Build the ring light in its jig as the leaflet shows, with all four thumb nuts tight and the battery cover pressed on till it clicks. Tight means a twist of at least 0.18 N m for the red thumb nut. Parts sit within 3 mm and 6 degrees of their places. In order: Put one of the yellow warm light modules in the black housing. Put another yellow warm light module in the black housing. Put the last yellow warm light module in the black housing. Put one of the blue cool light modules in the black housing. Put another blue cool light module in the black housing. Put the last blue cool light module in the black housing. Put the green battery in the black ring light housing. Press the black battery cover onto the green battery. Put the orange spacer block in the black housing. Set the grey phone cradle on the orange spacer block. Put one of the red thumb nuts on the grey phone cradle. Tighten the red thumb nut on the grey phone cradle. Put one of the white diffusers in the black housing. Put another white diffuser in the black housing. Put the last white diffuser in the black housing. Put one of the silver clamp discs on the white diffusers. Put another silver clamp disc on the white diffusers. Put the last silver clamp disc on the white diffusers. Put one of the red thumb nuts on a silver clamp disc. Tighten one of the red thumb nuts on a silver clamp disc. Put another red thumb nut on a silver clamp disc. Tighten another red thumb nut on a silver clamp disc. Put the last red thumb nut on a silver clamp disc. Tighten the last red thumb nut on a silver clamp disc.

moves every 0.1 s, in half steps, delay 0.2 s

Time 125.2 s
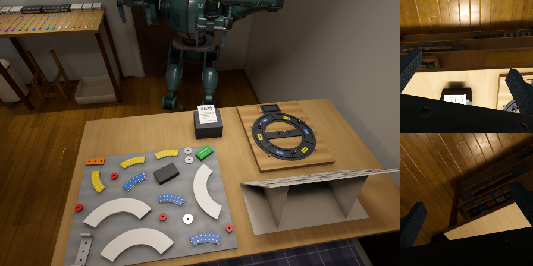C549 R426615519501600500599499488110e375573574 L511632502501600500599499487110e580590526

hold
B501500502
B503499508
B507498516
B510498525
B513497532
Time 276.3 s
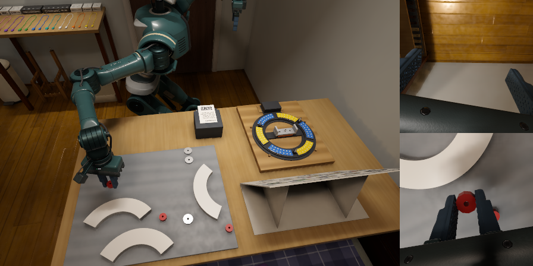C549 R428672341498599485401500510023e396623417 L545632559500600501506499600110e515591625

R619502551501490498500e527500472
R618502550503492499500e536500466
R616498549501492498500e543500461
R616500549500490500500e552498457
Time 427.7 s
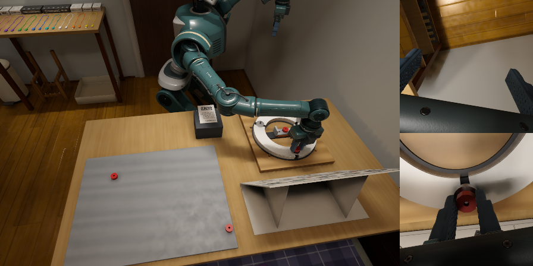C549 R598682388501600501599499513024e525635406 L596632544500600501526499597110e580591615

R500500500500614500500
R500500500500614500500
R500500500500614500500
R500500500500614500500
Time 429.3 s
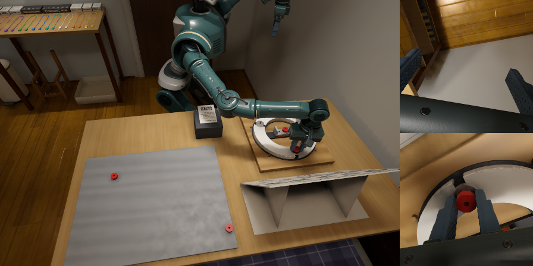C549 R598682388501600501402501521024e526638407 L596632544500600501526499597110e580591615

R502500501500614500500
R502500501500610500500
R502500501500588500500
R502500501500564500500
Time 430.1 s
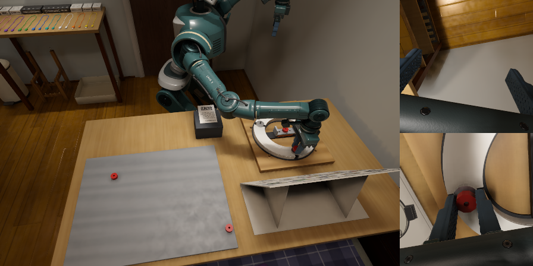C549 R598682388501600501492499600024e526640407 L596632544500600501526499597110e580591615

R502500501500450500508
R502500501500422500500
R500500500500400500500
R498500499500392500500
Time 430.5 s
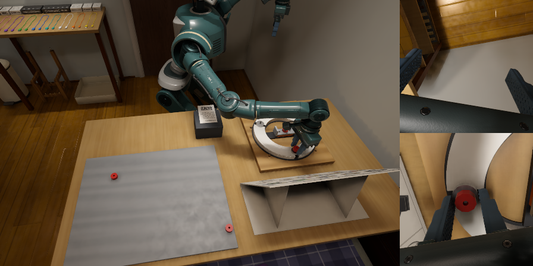C549 R598682388501600501466499594032e526640407 L596632544500600501526499597110e580591615

R498500499500392500500
R500500500500392500500
R500500500500390500500
R500500500500390500500
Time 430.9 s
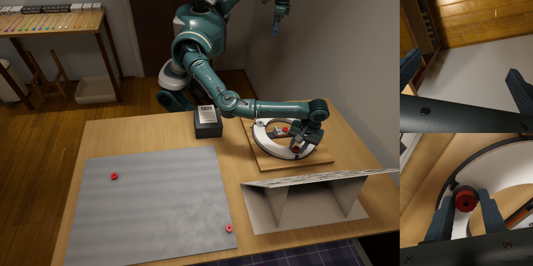C549 R598682388501600501408500540032e526639407 L596632544500600501526499597110e580591615

R500500500500388500500
R500500500500390500500
R501498498500392500500
R501500498500390500500
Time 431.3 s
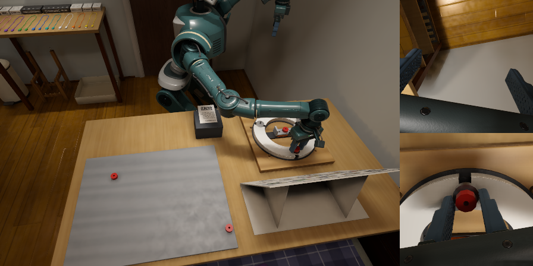C549 R598682388501600501409501458032e525638406 L596632544500600501526499597110e580591615

R500500500500392500500
R500500500500390500500
R500500500500392500500
R500500500500390500500
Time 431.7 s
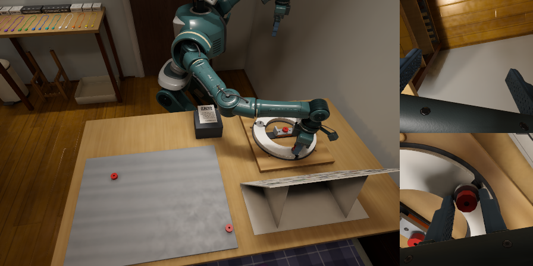C549 R598682388501600501470501404032e525636406 L596632544500600501526499597110e580591615

R500500500500392500500
R500500500500392500500
R500500500502390501500
R500500500502392501500
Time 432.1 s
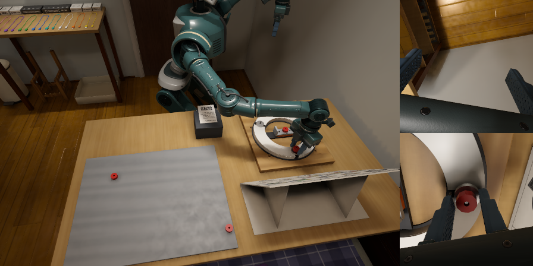C549 R598682388501600500551500414032e525636406 L596632544500600501526499597110e580591615

R500500500500390500500
R500500500500390500500
R500500500500394500500
R500500500500414500500
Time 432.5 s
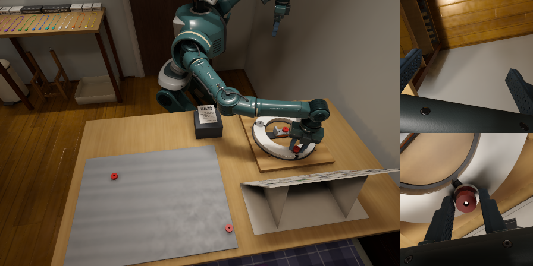C549 R598682388501600501598499480032e525635406 L596632544500600501526499597110e580591615

R498500499500438500500
R500500500500466500500
hold
hold
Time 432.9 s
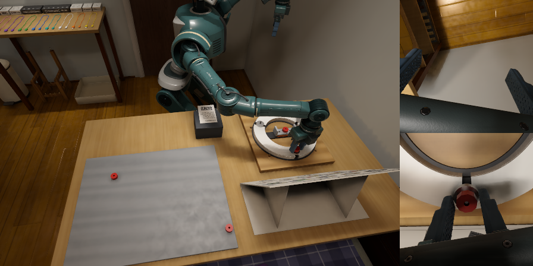C549 R598682388501600501593499537032e525634406 L596632544500600501526499597110e580591615

hold
R500500500500500500468
hold
hold
hold
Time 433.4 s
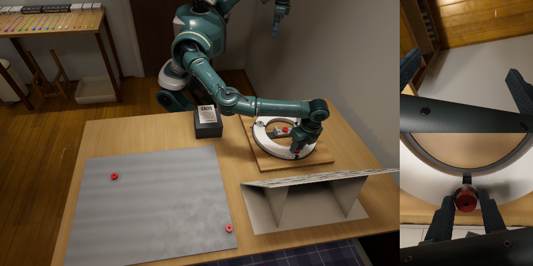C549 R598682388501600501592499539027e525634406 L596632544500600501526499597110e580591615

hold
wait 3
R500500500500512500500
R500500500500532500500
R500500500500558500500
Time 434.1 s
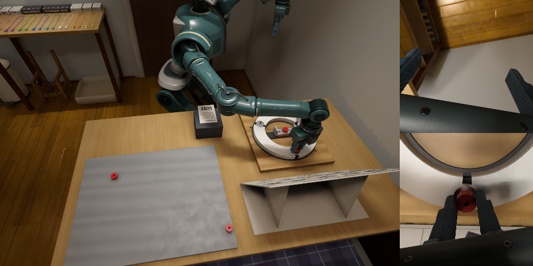C549 R598682388501600501592499538025e525634406 L596632544500600501526499597110e580591615

R500500500500584500500
R500500500500596500500
R500500500500600500500
R500500500500600500500
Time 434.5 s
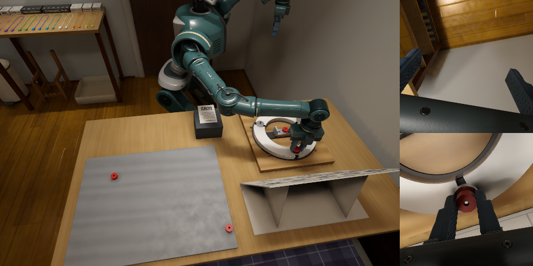C549 R598682388501600501599499488025e525635406 L596632544500600501526499597110e580591615

R500500500500600500500
R500500500500600500500
R500500500500600500500
R500500500500600500500
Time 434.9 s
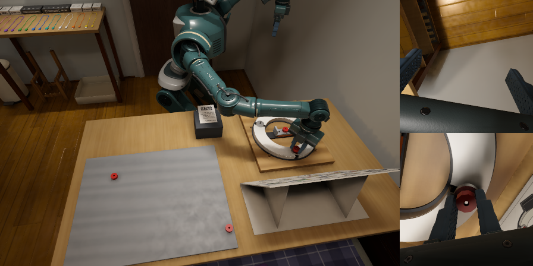C549 R598682388501600501563500422025e525635406 L596632544500600501526499597110e580591615

R500500500500600500500
R500500500500602500500
R500500500500602500500
R500500500500600500500
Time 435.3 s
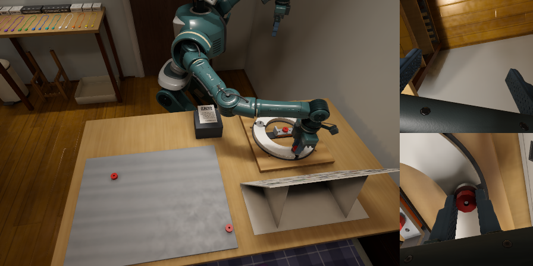C549 R598682388501600501491501400025e525636406 L596632544500600501526499597110e580591615

R500500500500602500500
R500500500500602500500
R500500500500602500500
R500500500500602500500
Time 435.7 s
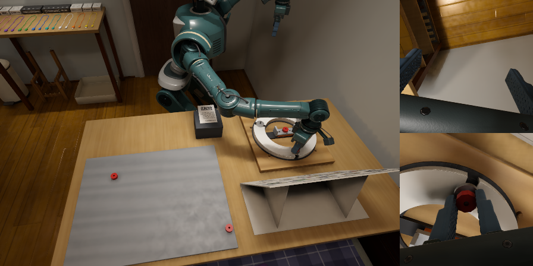C549 R598682388501600501424502435025e525637406 L596632544500600501526499597110e580591615

R500500500500602500500
R500500500500600500500
R500500500500602500500
R500500500500586500500
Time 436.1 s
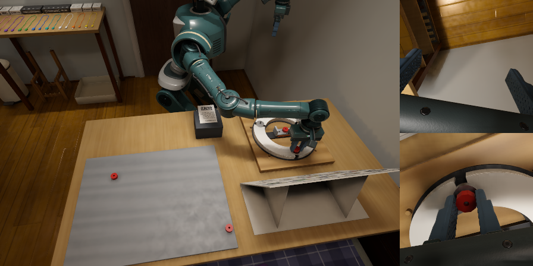C549 R598682388501600501400501507025e525638406 L596632544500600501526499597110e580591615

R500500500500486500500
hold
hold
R500500500500500500500
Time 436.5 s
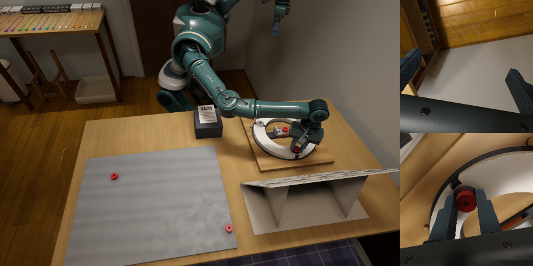C549 R598682388501600501405501530024e525638407 L596632544500600501526499597110e580591615

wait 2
R500500500500508500500
R500500500500518500500
R500500500500522500500
R500500500500520500500
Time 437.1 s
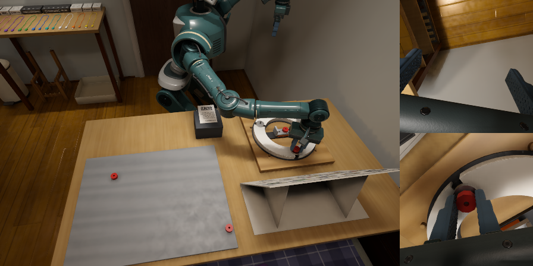C549 R598682388501600501405501531024e525638407 L596632544500600501526499597110e580591615

hold
hold
R500500500500506500521
hold
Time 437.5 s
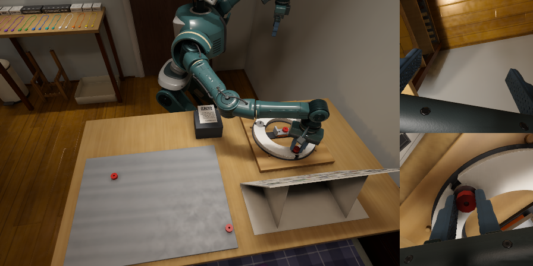C549 R598682388501600501408501540024e526638407 L596632544500600501526499597110e580591615

R500500500500502500500
hold
hold
hold
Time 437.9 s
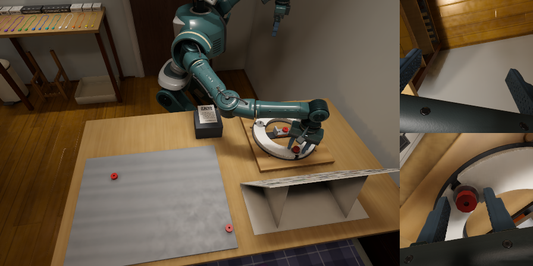C549 R598682388501600501409501542045e525638407 L596632544500600501526499597110e580591615

R500498500
R500490500
R500480500
R497468501
R494460499
R476472497500496500500
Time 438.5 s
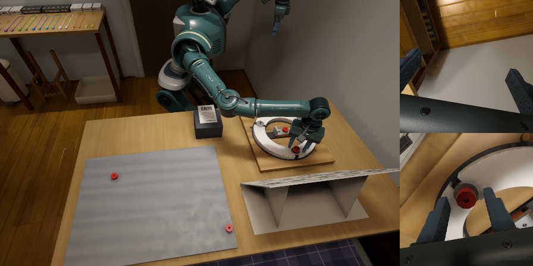C549 R598679388501600501409501542045e526638407 L596632544500600501526499597110e580591615

R454490495500492500500
R422500489500490500500
R396500485501486503500
R383500484501484503500
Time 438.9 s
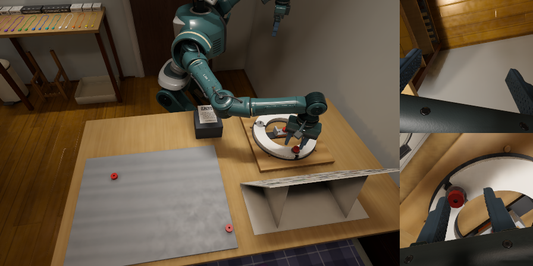C549 R591674387502600501407501538045e520636404 L596632544500600501526499597110e580591615

R378500483502482501500
R374500483502482501500
R376500484502482501500
R377500482502482501500
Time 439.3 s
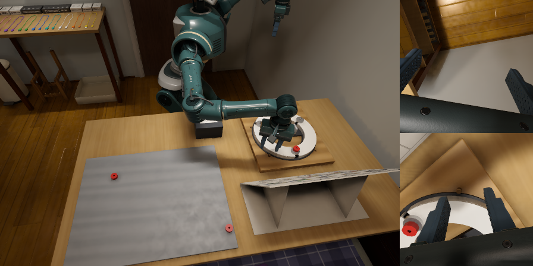C549 R565674383501600500403501526045e495635397 L596632544500600501526499597110e580591615

R374500483502482501500
R376500484500482500500
R376498484500482500500e396444546
R376498484501482503500e406452552
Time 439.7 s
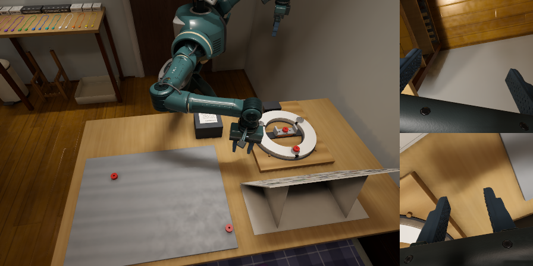C549 R537674379500600500401500512045e467624399 L596632544500600501526499597110e580591615

R374500483502482501500e415460558
R377500482500482500500e421466562
R378500483500484500500e431476561
R376500484499482502500e439482561
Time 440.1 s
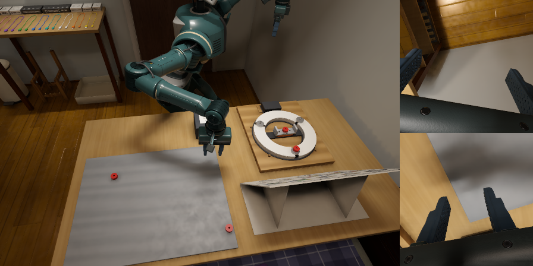C549 R509674375500600499400500498045e446612411 L596632544500600501526499597110e580592615

R376500484499482502500e447490559
R378500483502482501500e453496556
R378500483502482501500e461500551
R376500484500482500500e466502547
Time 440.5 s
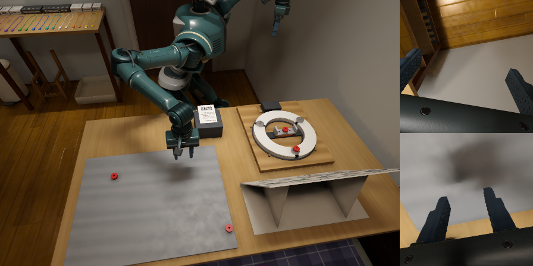C549 R482674371500600498401500485045e432608425 L596632544500600501526499597110e580591615

R377498485500482500500e471510539
R380498484500482500500
R378500483500482500500
R377500485500482500500
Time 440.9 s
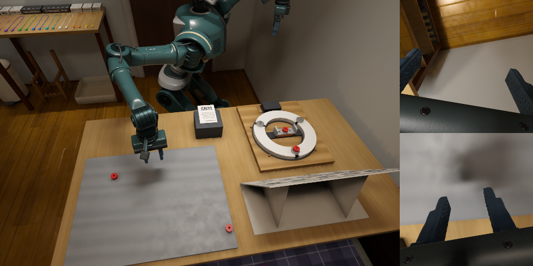C549 R455673367501600499404500471045e424610435 L596632544500600501526499597110e580591615

R380502484500484500500e492518509
R396510485501488503500e497524498
R418520489501492503500
R448522493
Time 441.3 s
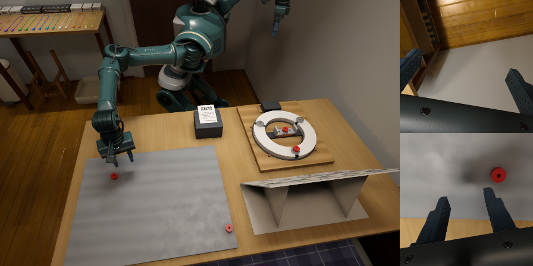C549 R428673363501600499408501460045e421613439 L596632544500600501526499597110e580592616

R474520496499498502500
R490512496
hold
hold
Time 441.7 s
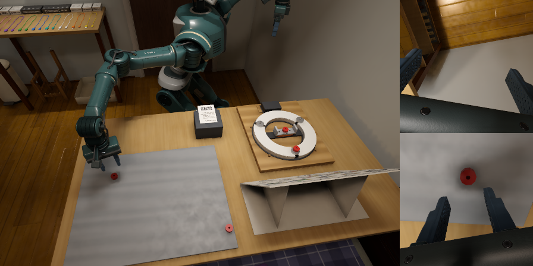C549 R418678362500600499410500457045e421616438 L596632544500600501526499597110e580591616

R501506498500498500494
R500514496500492500500
R503530488500480500500
R503542483500470500500
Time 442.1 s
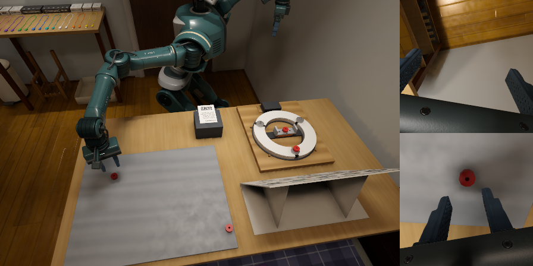C549 R418679361500600499410500456039e421617437 L596632544500600501526499597110e580591616

R501548487498478499500
R501546494498490499500
R500532500
R500520500
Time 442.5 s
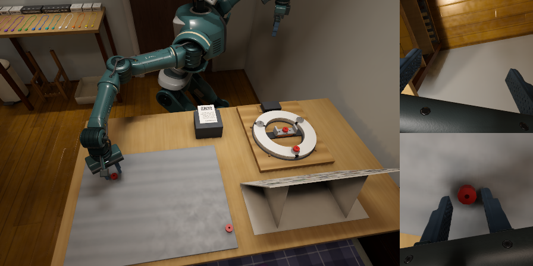C549 R418688359501600498419500442039e422622434 L596632544500600501526499597110e580591615

hold
R500502500
hold
hold
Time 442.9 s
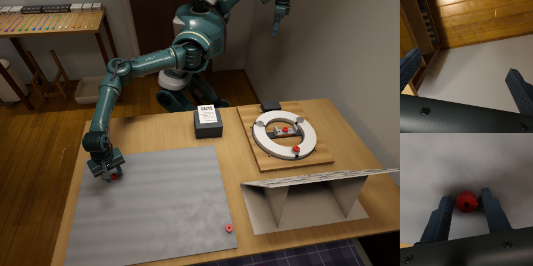C549 R418692358501600498419499442039e422624434 L596632544500600501526499597110e580591615

R500500500500500500461
hold
hold
hold
hold
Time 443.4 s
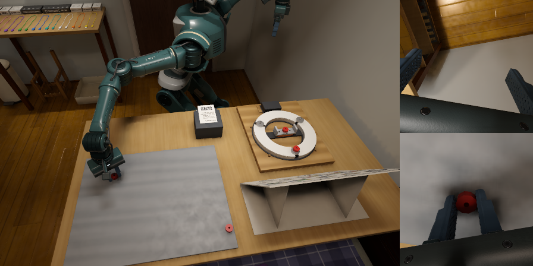C549 R418692358501600498419499442025e422624434 L596632544500600501526499597110e580591615

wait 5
R500496500
R500488500
R502468501
R503442502502498501500
R515424507502490501500e498466511
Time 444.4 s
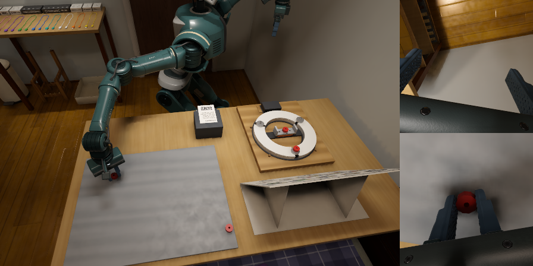C549 R418691358501600498419499442024e422623434 L596632544500600501526499597110e580591615

R535420515500480500500e493468519
R562430522500464500500
R589452532501450498500
R606474538501440498500
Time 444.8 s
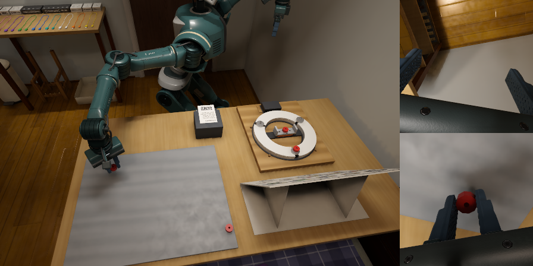C549 R422676360500600498424499435024e421616437 L596632544500600501526499597110e580591615

R611490541501434498500
R616498541503432499500e499502502
R617502542503432499500
R617502540501432498500
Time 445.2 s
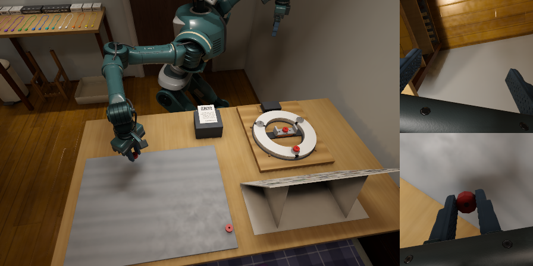C549 R444668368500600498459498409024e420611441 L596632544500600501526499597110e580591615

R617502540501434498500
R617502540501434498500e519510462
R617502542501432498500e523514455
R616500541501434498500e533510447
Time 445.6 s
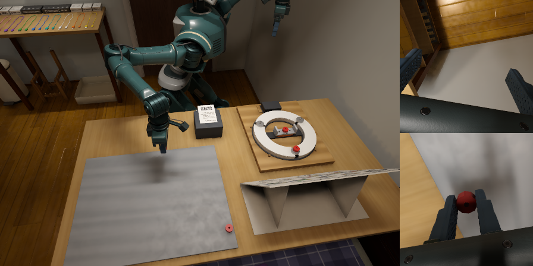C549 R470669378500600499510499400024e422611437 L596632544500600501526499597110e580591615

R616500541501434498500e542510439
R616500541500432500500e554514432
R618500541500432500500e567516426
R617500540500434500500e576520427
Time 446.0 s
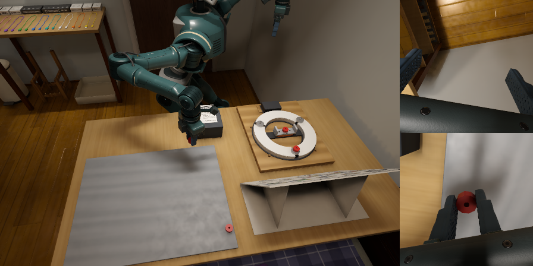C549 R495669388500600500557499418024e429614426 L596632544500600501526499597110e580591615

R616500541501434498500e586524431
R614500540501434498500e597528435
R616500541500432500500e606536439
R616502541498434499500
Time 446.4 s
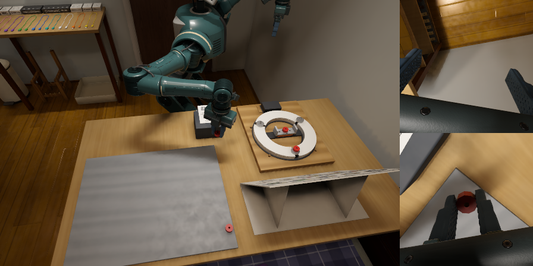C549 R521669397500600500591500458024e446618409 L596632544500600501526499597110e580592615

R618500541499434497500
R616502541500434500500
R616500541500434500500
R616500541500434500500
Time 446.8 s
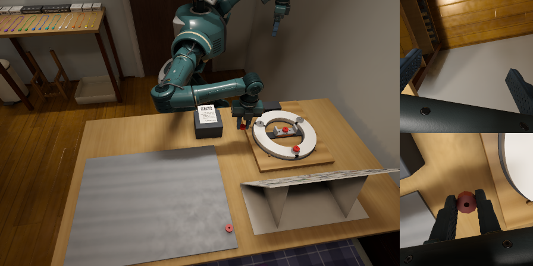C549 R547669407501600500600499509024e472626398 L596632544500600501526499597110e580591615

R613500542501434498500e625518512
R613500542501434498500
R616500541499432497500
R617502542498434499500
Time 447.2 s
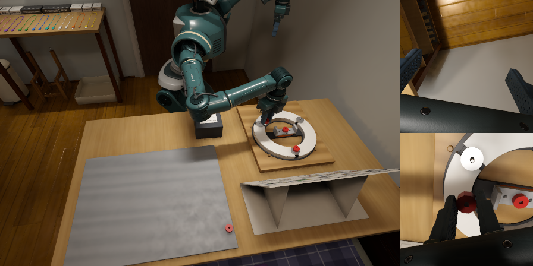C549 R572669417500600501582499557024e502633398 L596632544500600501526499597110e580592615

R614500540500438500500
R609500540501444498500e598474554
R597500534499458497500
R575508523499472497500
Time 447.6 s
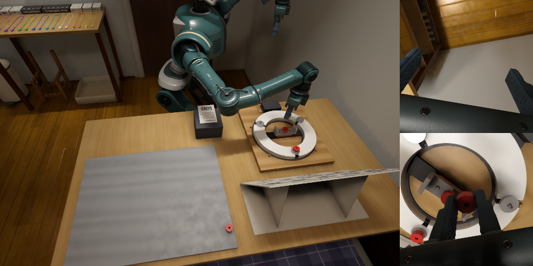C549 R598670426500600502545499589024e528634407 L596632544500600501526499597110e580592615

R547524515
R525528506499496497500
R509524501
R501516498
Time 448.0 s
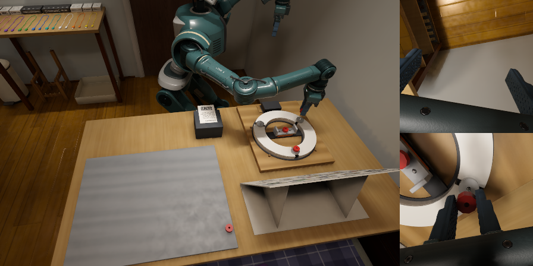C549 R614672433500600502523498597024e542631417 L596632544500600501526499597110e580591615

hold
hold
hold
R500502500
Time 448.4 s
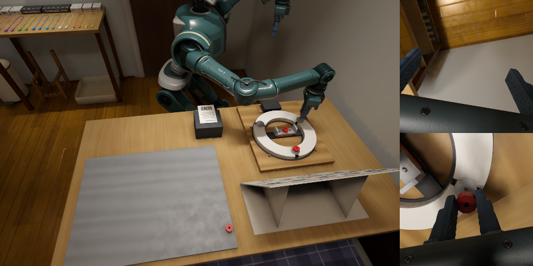C549 R615676433501600502522498597024e542633418 L596632544500600501526499597110e580591615

R498506499
R498510499
R498510499
R497510501
R498510499
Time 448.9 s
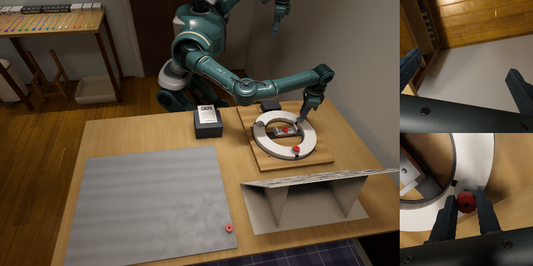C549 R615677433501600502522498597024e542633418 L596632544500600501526499597110e580591615

R500512500
R500512500
R500510500
R500510500
